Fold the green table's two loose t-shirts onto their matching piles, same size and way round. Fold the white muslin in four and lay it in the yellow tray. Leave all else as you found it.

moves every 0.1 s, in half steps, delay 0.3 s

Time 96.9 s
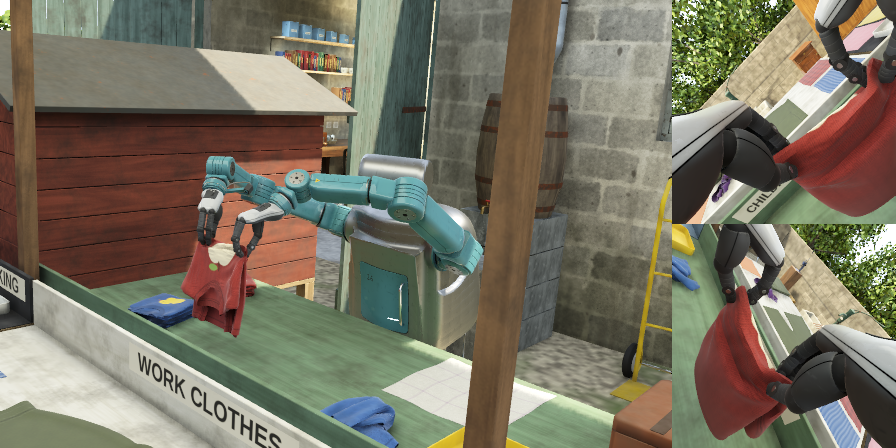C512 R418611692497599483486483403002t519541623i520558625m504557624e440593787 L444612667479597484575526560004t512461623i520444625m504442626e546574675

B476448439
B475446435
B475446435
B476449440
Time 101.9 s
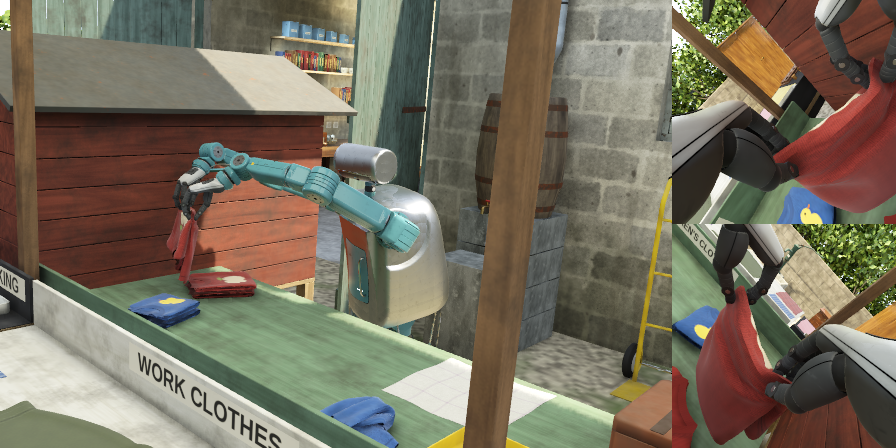C512 R377615812491599485446483418002t520540623i523557625m504557625e444595885 L390615779475597494594526523004t513462623i520444625m504442626e490580753

R505520503 L506520501
R511524507 L511524505
R513528507 L513526505e506494491
R515528508 L515528506e509492490
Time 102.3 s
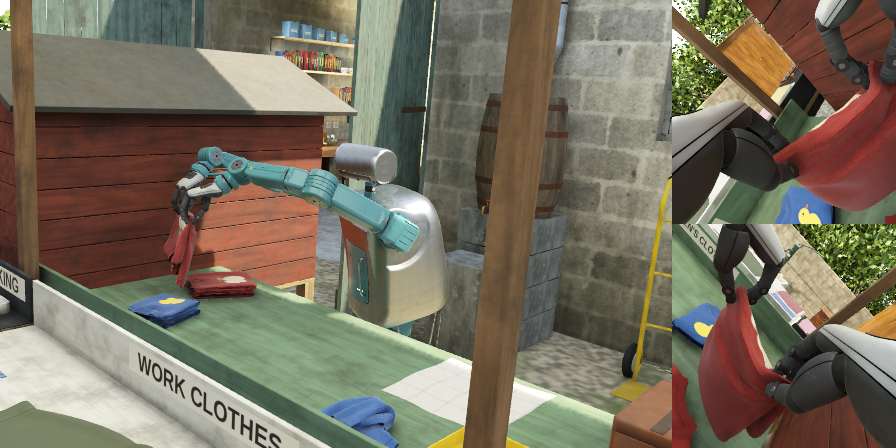C512 R377618812491598485446483418002t520540623i523557625m504557625e443597884 L390619778475597494594526523004t513462623i520444625m504442626e490582752

R517528508 L517526506
R520526509 L521526507
R520528509e503504532 L521526507500500502500
R520526509500500500500 L521524507
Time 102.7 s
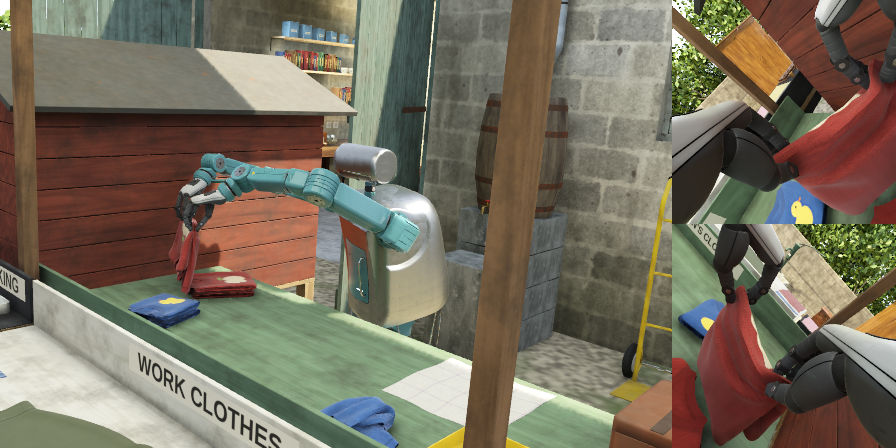C512 R379624813490598485446482418002t520540623i523557625m504557625e443599890 L393624780475597494594526523004t513462623i520444625m504442626e491581750

R522524510 L524524510500498502500
R526524511 L526524511500498502500
R528524513498500500500 L526524511500498502500e502508484
R526524513 L526524511
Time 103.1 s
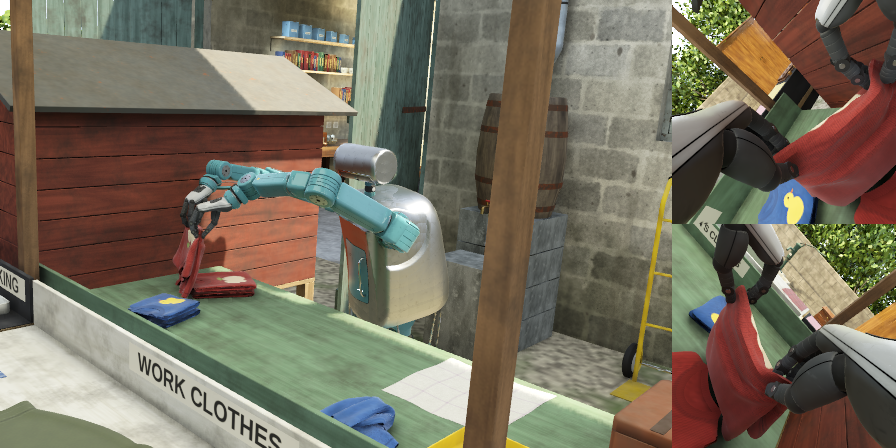C512 R384630815490598485446482418002t520540623i523557625m504557625e443601897 L397630781473596494593527523004t513462623i520444625m504442626e492581747

R526526513 L526526511500500502500
R526526511500500502500 L526524511499500504500
R526524511498498501500 L526524511
R526524511 L526526511500498502500
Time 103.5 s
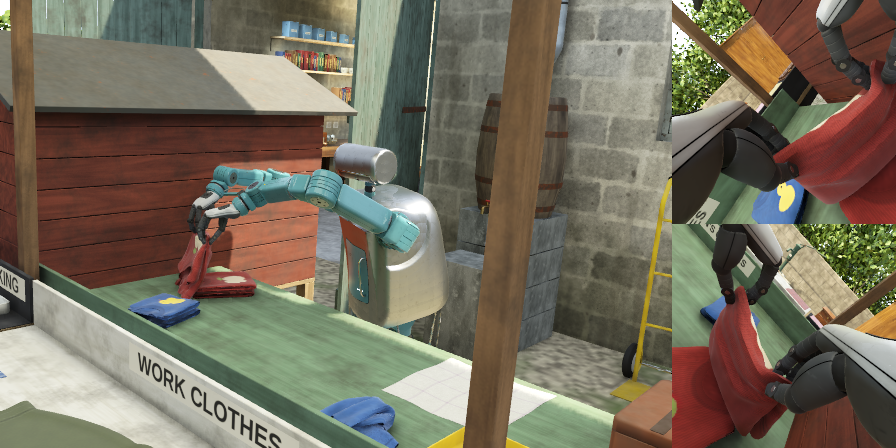C512 R390635817490598484446481418002t520540623i523557625m504557625e445603904 L403635784472596493593529524004t513462623i520444625m504442626e493582744

R526526513 L528528511497498503500e496514491
R528526513498500501500 L529526509e495520486
R528526511498498501500 L527526509500498502500
R526526513 L526526511500498502500
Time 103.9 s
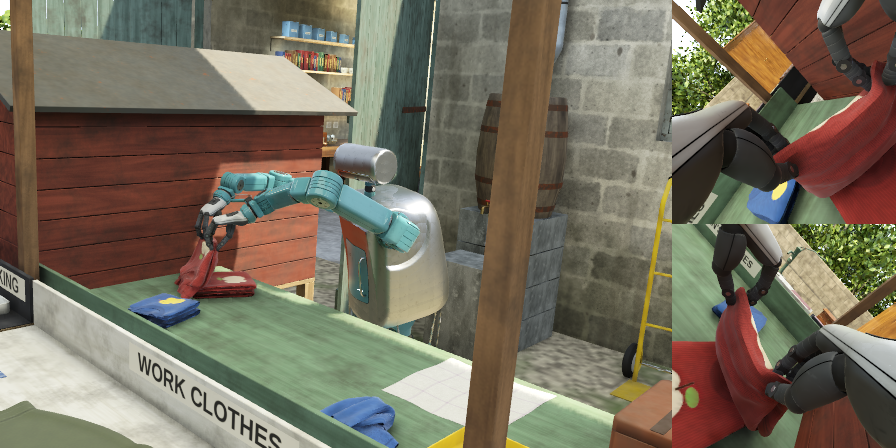C512 R395641819489598483447480418002t520540623i523557625m504557625e446605910 L409641786469595492592532525004t513461623i520444625m504442626e493582743

R526526513498498501500 L528526513499500504500
R526526511e512506526 L528526511499500504500
R526526511498500501500 L526526511499498504500
R526526511498498501500 L526528511499498504500
